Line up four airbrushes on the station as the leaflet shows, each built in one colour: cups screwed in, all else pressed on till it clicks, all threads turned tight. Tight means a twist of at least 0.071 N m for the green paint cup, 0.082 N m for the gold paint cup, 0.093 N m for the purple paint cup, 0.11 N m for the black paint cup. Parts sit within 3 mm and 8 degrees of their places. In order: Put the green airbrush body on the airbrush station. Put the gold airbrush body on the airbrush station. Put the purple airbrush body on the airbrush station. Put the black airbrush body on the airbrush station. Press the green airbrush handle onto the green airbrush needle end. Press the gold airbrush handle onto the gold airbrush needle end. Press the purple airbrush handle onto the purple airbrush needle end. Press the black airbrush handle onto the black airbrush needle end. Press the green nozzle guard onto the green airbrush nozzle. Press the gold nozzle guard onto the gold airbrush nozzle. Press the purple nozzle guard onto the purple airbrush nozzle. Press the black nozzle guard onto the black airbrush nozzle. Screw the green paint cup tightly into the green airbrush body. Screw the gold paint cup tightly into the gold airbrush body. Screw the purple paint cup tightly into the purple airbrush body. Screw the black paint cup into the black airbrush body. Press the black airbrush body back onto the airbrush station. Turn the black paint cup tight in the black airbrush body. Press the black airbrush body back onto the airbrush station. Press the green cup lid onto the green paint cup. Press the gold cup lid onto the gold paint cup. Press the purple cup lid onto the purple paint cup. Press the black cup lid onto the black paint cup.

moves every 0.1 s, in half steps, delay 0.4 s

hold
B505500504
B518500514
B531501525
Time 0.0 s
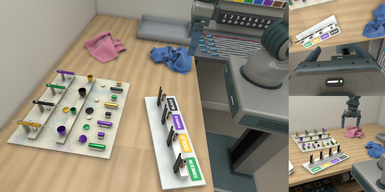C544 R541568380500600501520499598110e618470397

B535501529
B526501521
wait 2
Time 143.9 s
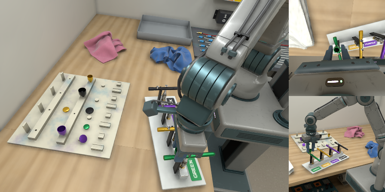C544 R529605309500600500493500600027e578502366

R500500502500402498500
R500500502500402498500
R500500502500404500500
R500500500498404500500
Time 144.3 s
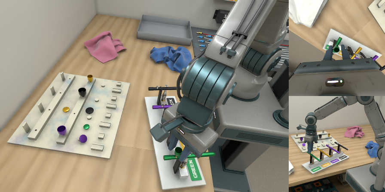C544 R529605309500600501430500572027e575503369

R500500500498402500500
R500500500500402500500
R502500500500402500500
R500500500500404500500
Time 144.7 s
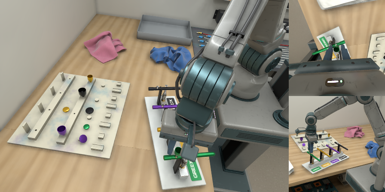C544 R529605309501600501401501510027e571503372

R498500502500404500500
R500498502500402500500
R500500500500402498500
R500500502500404498500
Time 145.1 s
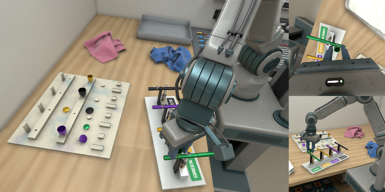C544 R529605309501600501418501443027e567505375

R500500500498404500500
R502500500498402500500
R500500500500402500500
R500500502500404500500
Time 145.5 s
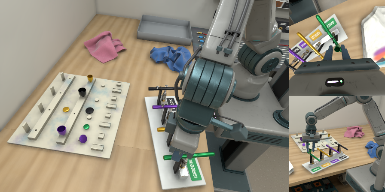C544 R529605309501600502473502404027e562506378

R500500502498404500500
R500500502500418498500
R500500500500452498500
R500500498500484500483
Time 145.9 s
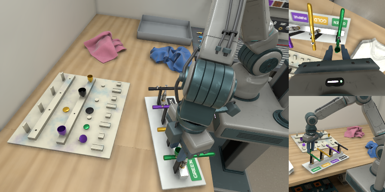C544 R529605309500600502534502406027e557509382

hold
hold
hold
R498500502500516500500
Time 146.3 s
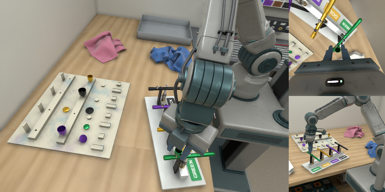C544 R529605309500600502579501438027e553512385

R498500502500552500500
R498500502500582500500
R498500502502596502500
R498500502502598502500
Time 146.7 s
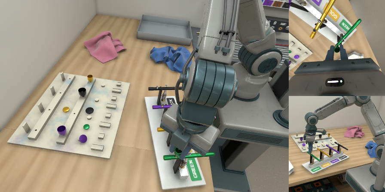C544 R529605309500600501579501438018e553512385

R498500502502598500500
R497500504500598500500
R497500504500600500500
R498500502502600500500
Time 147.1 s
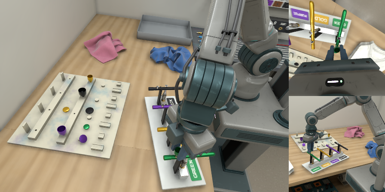C544 R529605308500600501533501406018e557510382

R498500502502600500500
R499498504502598500500
R499498504500598500500
R499498504500598500500
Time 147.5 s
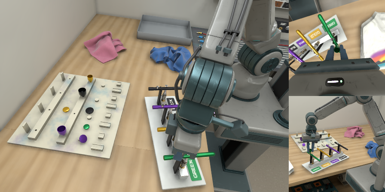C544 R529605308501600500465501406018e562507379

R500498502502600500500
R500498502502600500500
R500498502502598500500
R500498502500598500500
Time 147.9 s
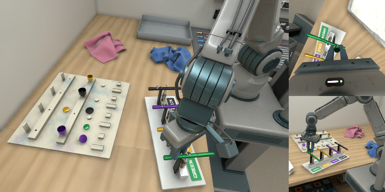C544 R529605308501600499418501443018e567505376

R500498502500598500500
R500498502502598500500
R502498502502598500500
R502498502500598500500
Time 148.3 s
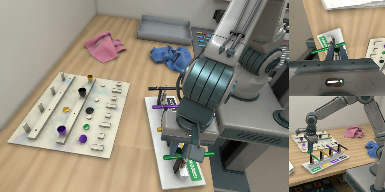C544 R529605308500600499402500517018e571503372

R502498502500598500500
R502498500500596500500
R502498500500596500500
R502498500500596502500
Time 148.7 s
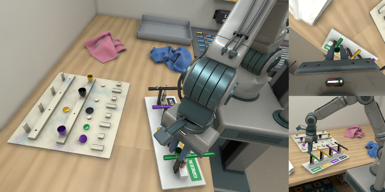C544 R529605308499600500436499577018e575502369

R502498500500598502500
R500498500500598500500
R500498500500596500500
R500498498500596500500
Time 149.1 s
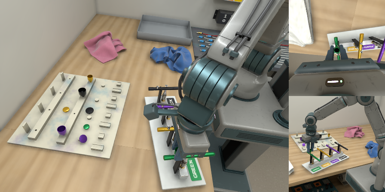C544 R529605308499600501500499600018e578502366

R500498498500596500500
R500498498500596502500
R500498498500596502500
R500498498500596502500
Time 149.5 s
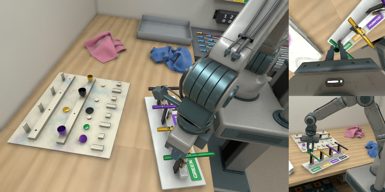C544 R529605309499600502564499577018e581502363

R500496498500596502500
R500496498500596502500
R500496498500598500500
R500496498498590500500
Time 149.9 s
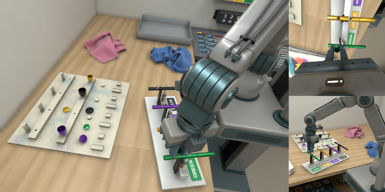C544 R529605309500600503598499518018e584503360

R500498498500568502500
R500498500500546502500
R500498500500528500500
R500498500500514500500
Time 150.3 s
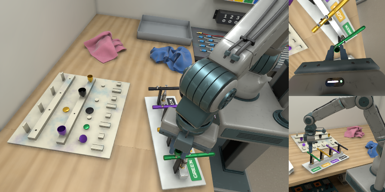C544 R529605309501600503591500459018e587503356

hold
R500498500500502500500
hold
hold
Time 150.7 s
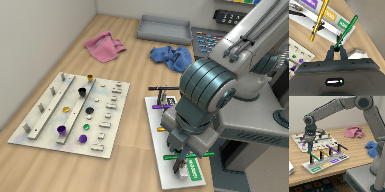C544 R529605308502600502569500428018e588504355

R500498500500500500513e510502491
hold
hold
R500500502
R500496502
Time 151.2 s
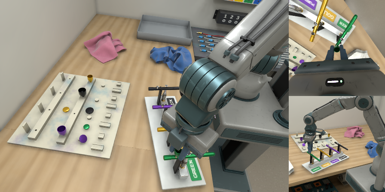C544 R529605308502600502568500427018e589504354

R500486502
R495476507500496500500e510496502
R482470521500484500500e507494507
R467472539500470500506
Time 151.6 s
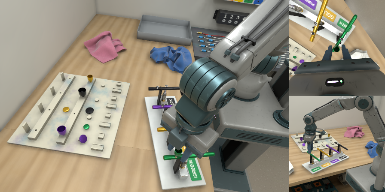C544 R529605308502600502568500427031e590504353

R445478564498456500500
R430486582498444500500
R422494591500436500500
R422496592500432500500
